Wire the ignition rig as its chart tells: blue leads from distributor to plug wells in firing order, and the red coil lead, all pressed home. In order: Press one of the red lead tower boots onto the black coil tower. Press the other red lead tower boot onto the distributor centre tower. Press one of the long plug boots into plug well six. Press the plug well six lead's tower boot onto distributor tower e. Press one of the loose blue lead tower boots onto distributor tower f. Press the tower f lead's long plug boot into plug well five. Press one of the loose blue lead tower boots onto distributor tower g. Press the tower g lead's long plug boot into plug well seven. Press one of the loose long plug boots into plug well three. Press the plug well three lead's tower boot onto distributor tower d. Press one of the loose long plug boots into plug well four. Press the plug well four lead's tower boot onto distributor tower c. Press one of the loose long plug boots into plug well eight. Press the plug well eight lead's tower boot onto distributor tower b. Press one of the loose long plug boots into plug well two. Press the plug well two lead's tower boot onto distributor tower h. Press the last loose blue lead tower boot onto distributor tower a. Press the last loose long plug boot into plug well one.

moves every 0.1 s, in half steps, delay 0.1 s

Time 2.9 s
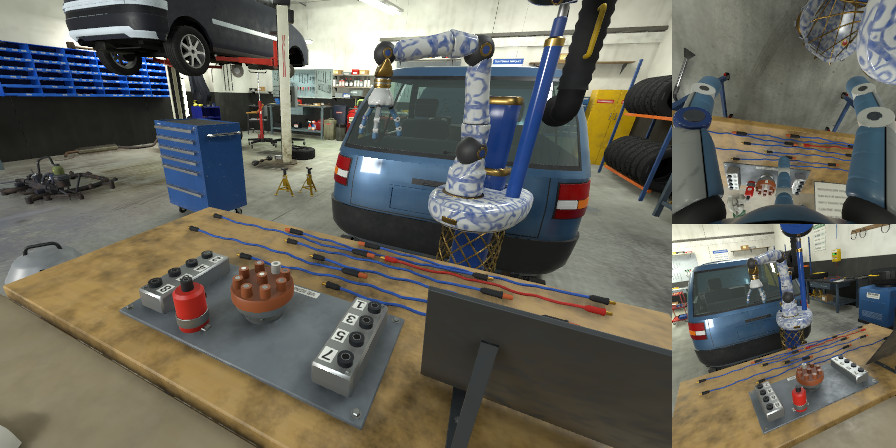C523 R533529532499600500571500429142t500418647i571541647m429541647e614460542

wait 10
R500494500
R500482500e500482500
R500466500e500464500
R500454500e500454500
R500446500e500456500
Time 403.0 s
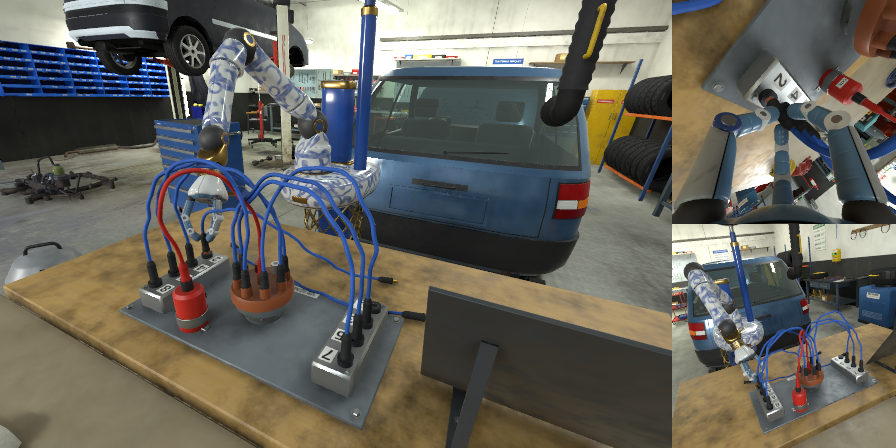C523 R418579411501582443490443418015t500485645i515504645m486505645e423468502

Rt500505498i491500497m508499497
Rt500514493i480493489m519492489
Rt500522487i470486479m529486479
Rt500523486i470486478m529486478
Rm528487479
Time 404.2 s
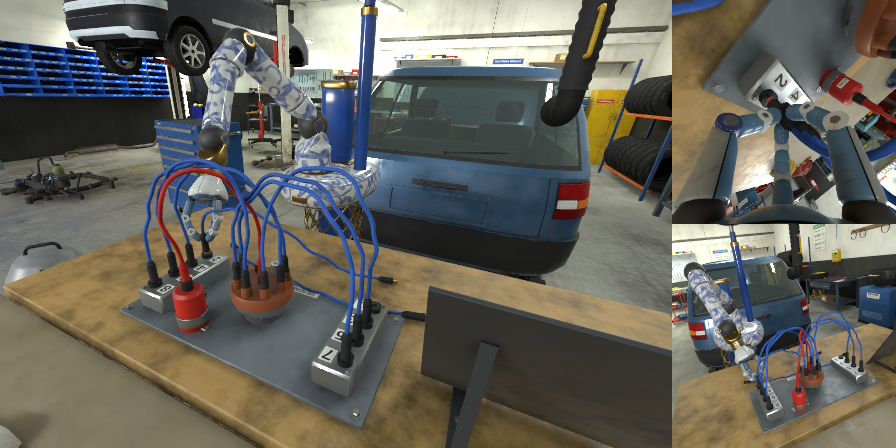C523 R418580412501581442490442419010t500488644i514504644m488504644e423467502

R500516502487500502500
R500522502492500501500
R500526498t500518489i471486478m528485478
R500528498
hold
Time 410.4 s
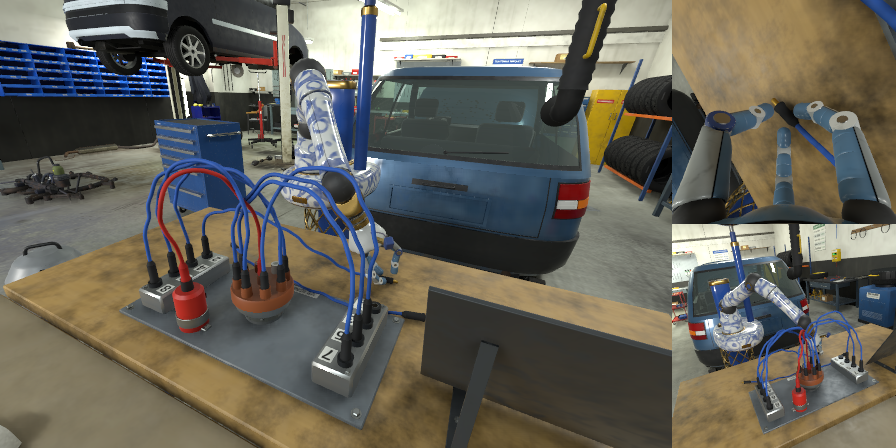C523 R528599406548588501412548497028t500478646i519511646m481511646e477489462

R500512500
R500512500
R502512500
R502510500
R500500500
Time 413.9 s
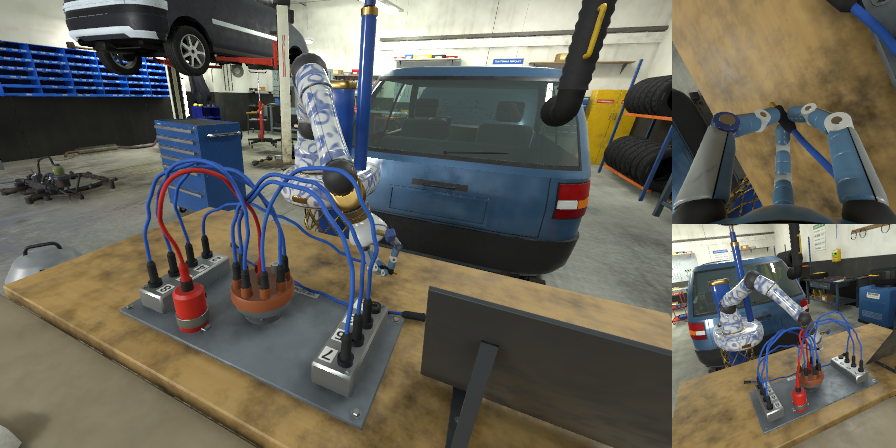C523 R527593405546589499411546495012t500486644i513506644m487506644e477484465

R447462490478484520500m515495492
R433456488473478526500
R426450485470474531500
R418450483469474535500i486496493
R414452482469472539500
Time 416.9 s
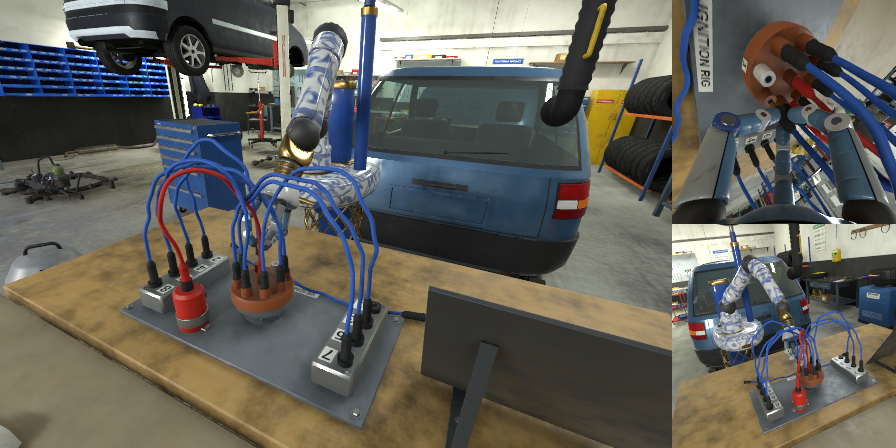C523 R458570386471582451451443434012t500487644i512507644m487506645e488467479

R500500500
hold
hold
R500502500
R502506500
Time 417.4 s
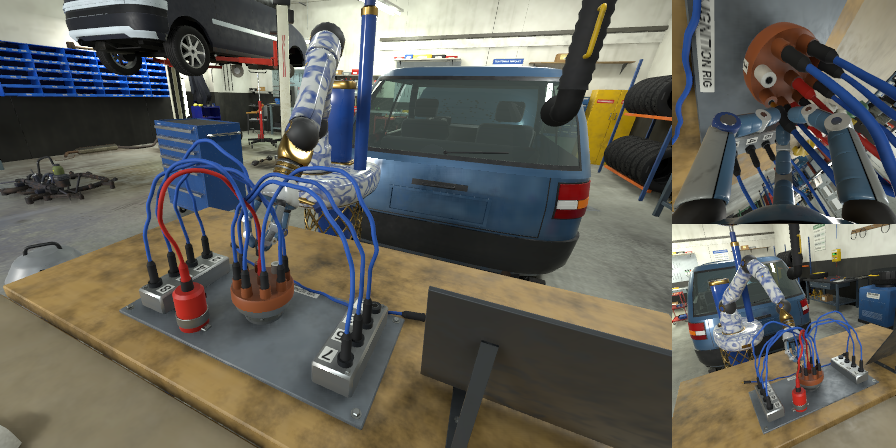C523 R459571386471582451451443434012t500487644i512507644m487506645e488467479

R498508500
R494506499
R492506499m518497491
R494508499t500503499
R500508500i483496491
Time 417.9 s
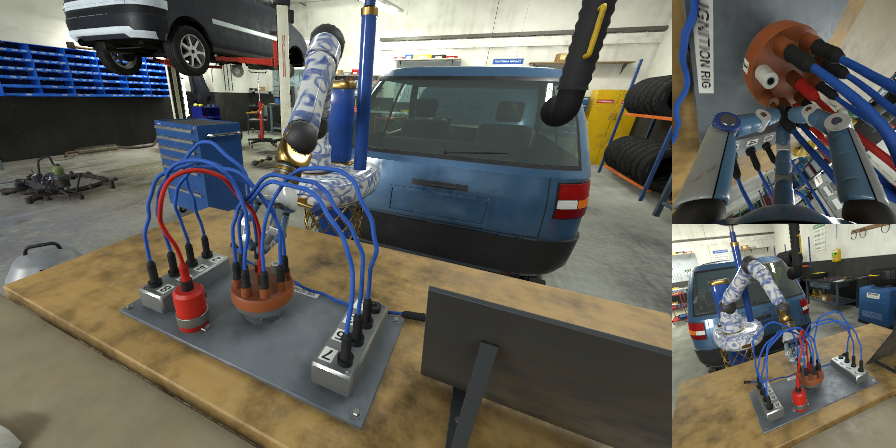C523 R458573386471582451451443434012t500487644i512507644m487507645e488468478

R502510500500500502500
R502512500
R500514500i484496491m516496492
R500514500
R502514502500498502500i483495491
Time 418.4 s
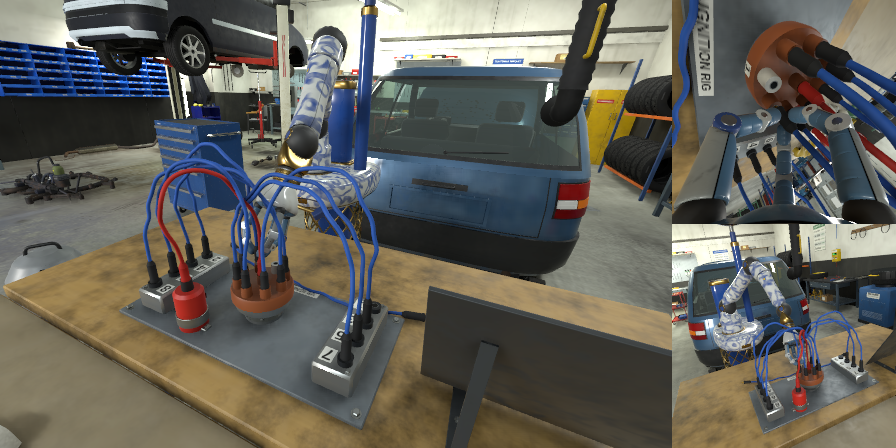C523 R458574386470581450451442434012t500487643i512508644m487508645e489469477

Rm517495491
R500500498500500500500i484495491m517495491
Ri484495492
Ri483495491
Rm518495491
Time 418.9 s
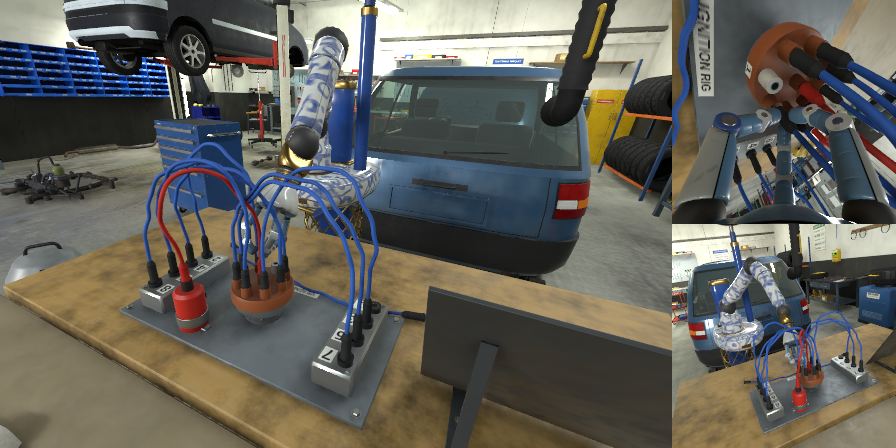C523 R458575386470581450452442434012t500487644i512508644m487508644e490469477

R498502500
Rt500501499
Rt500503498i481494489m520494489
Rt500511494i472489481m528489481
Rt500514492i469487476m531487476
hold
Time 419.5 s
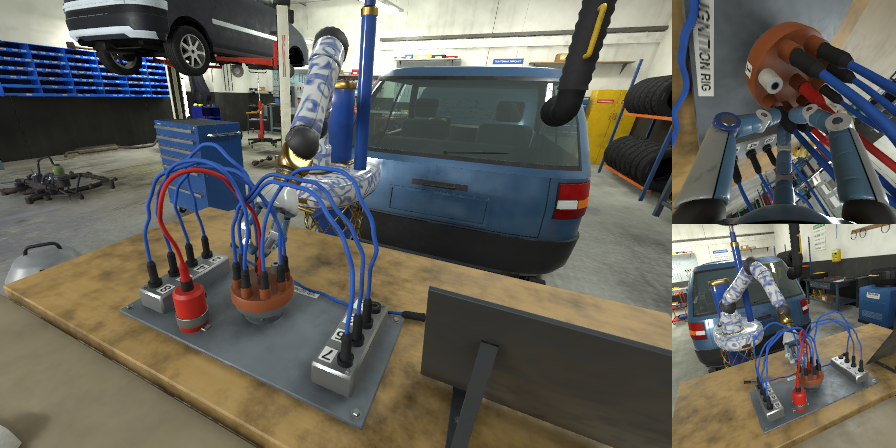C523 R458575386470581450452442434011t500488643i512507644m487507644e490469477

Rm532487476
Rt500512493
hold
hold
R498504500501500496500t500512494i469488476
R498510500501500492500
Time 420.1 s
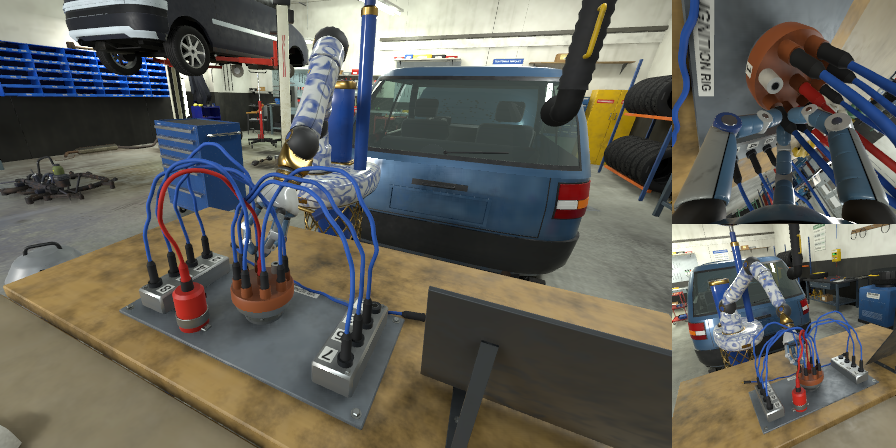C523 R458575386471581450451442434010t500489642i512507643m487507644e489469477

R496516499501500492500
R496520497t500511494m531488477
R498526498i470488478m530488478
R498530498500500498500t500515490i474484480m527483479
R498524498
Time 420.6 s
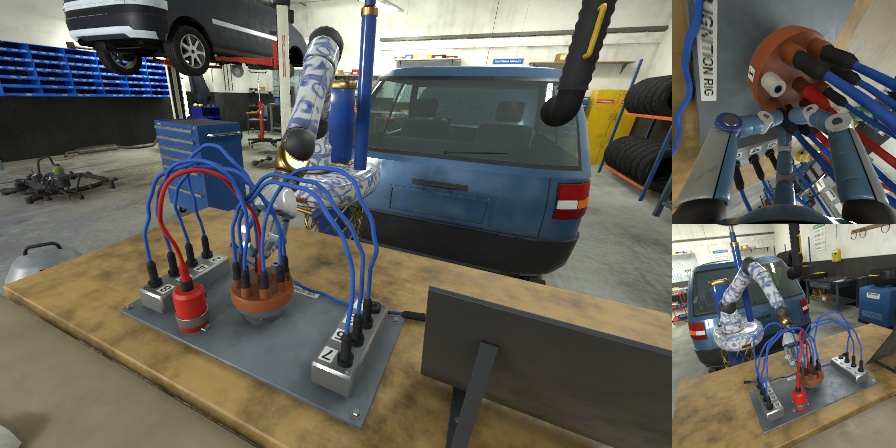C523 R458576386474582449450444435010t500490642i512508643m488508644e487469476

Rt500514491
R496522497
hold
Rt500512493i477486484m523485484
R496520497t500505498i489494495m511493495
R496516497t500499500i499500500m500500501
R498512498i501500500m499500500
R498502498t500498501
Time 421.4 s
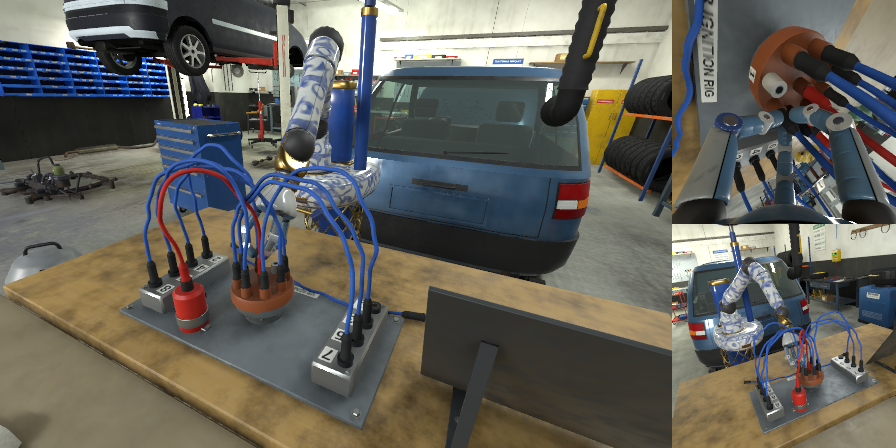C523 R458577386474582449449444435012t500491640i514508644m486509645e487470476

R498496500
R498494500t500498501
Rt500498501i498500499
R498496500m502499499
R499496504
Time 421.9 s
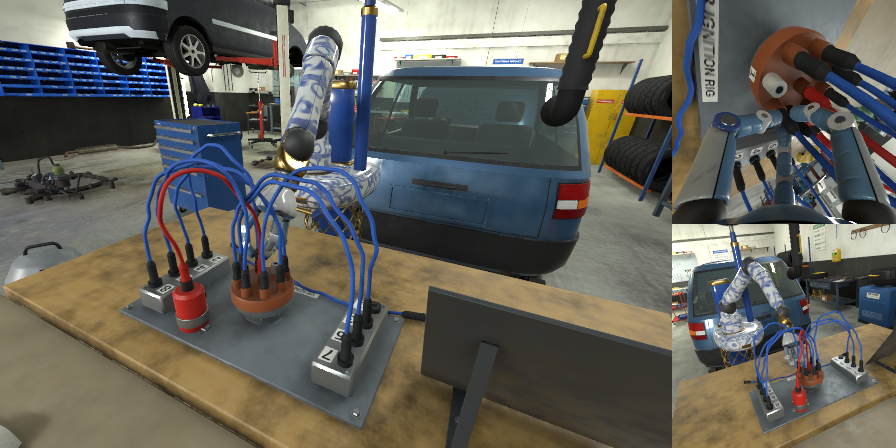C523 R458577386474583450449444434014t500489642i515508644m486509644e486469476

R503494509
R510488522i497500499m502500499
R518482536
R521476542i495499498
R521472542t500497501i500501500m498501501
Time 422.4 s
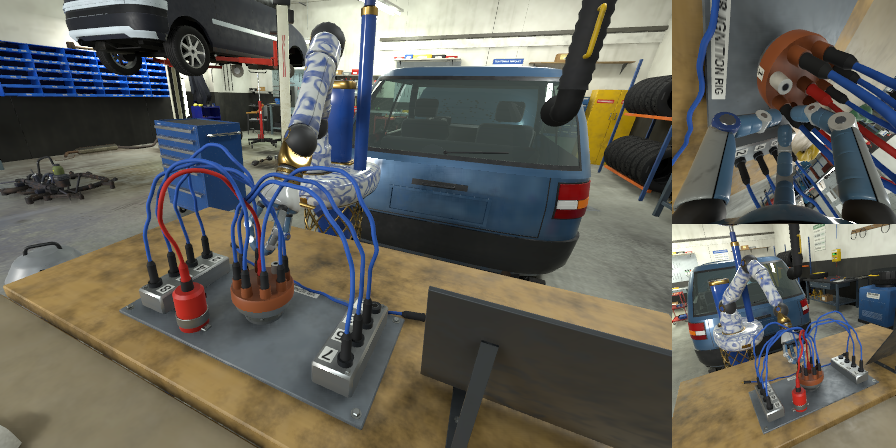C523 R461573392474582450449444434013t500488642i513508644m488509643e490464482

R518476534t500494503i504502502m496501502
R514482525t500493504i506502503m495502503
R506490513t500494503m496501502
hold
Rt500498501i502501501m498501501
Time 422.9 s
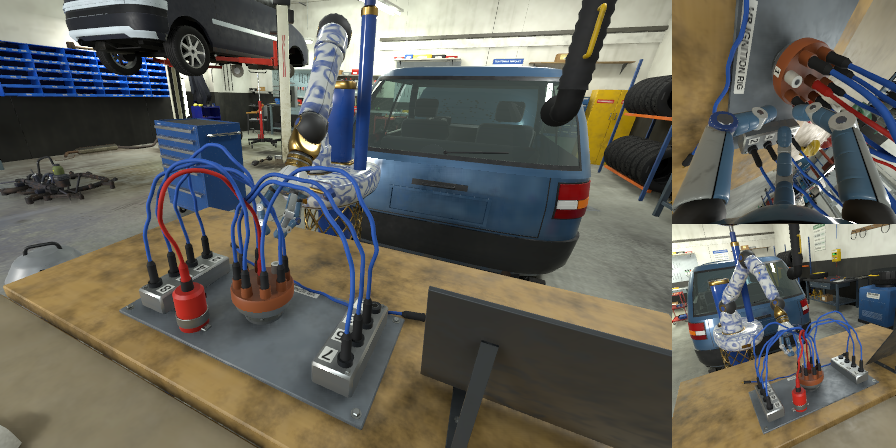C523 R464569398474582450449444434024t500480646i517510646m483510646e492460488

R500500500
Rt500499500
B500505500
B500515500
B500526500
B500533500
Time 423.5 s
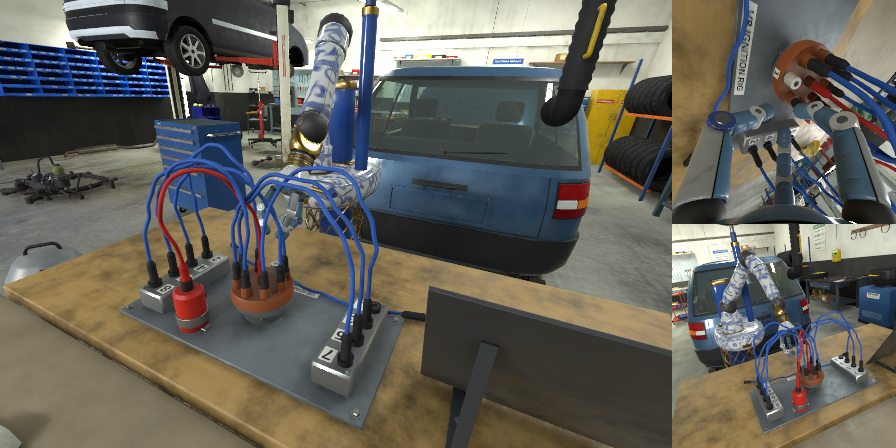C523 R468569397474583450449444434027t500479646i519511647m481511647e497460485

B501536500
B501534500
B500527500
B500517500
hold
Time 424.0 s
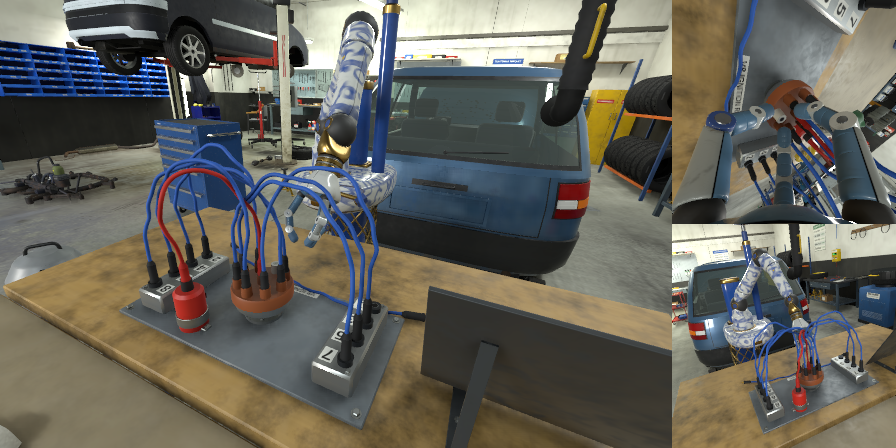C523 R483569390474583450449444434028t500478646i519511647m481511647e511460479

hold
hold
hold
hold
hold
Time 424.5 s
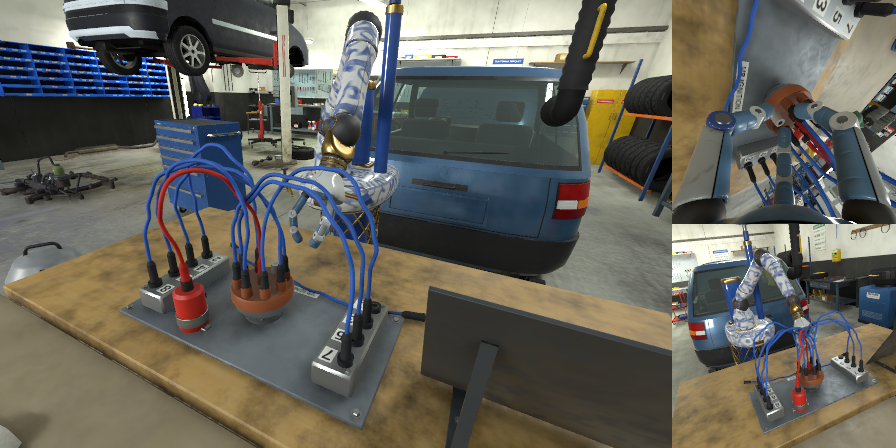C523 R484569389474583450449444434028t500478646i519511647m481511647e512460479

R493500507506498503500
R485502514511494506500
R471506523520486512500
R459510533531480518500
R445514545543476522500
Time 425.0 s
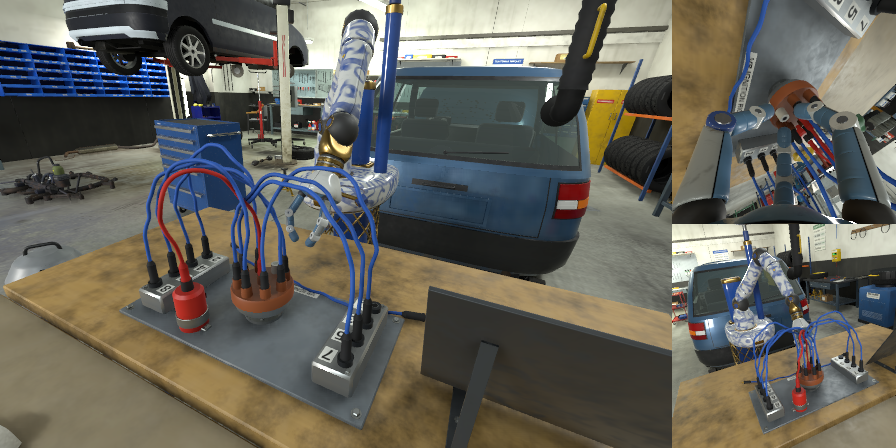C523 R479570394472586457458449425028t500478646i519511647m481511647e506459478

R435516555553470524500
R430518563559466523500
R427520564562464519500
R426522564564464516500
R426522562565464514500
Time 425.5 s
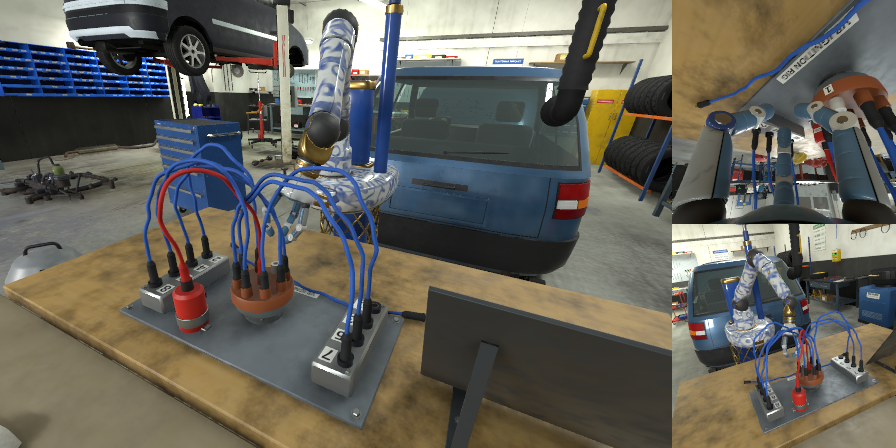C523 R461575410462592492492488401028t500478646i519511647m481511647e493462473

R426520562565466510500
R426522564566466506500
R426524564567466502500
R426524564567468500500
R430526561565472498500
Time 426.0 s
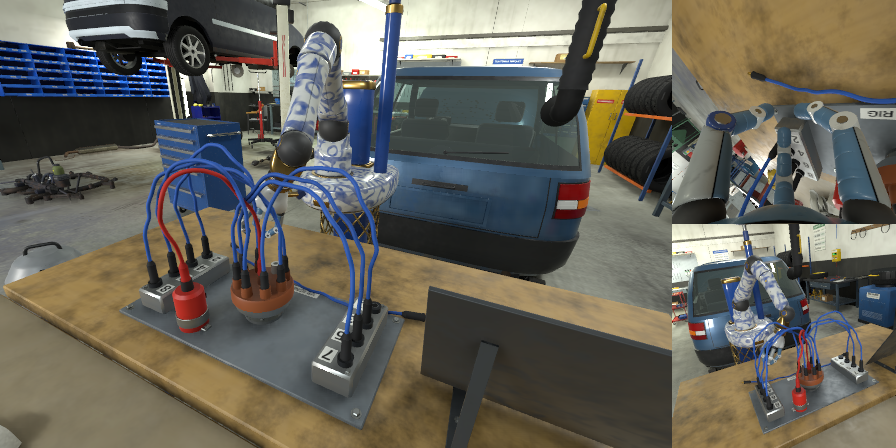C523 R442581429454583532523546414028t500478646i519511647m481511647e483472464

R435530555560476495500
R445536545550480495500
R459540535538486495500
R475540524525492496500
R485538514514494499500
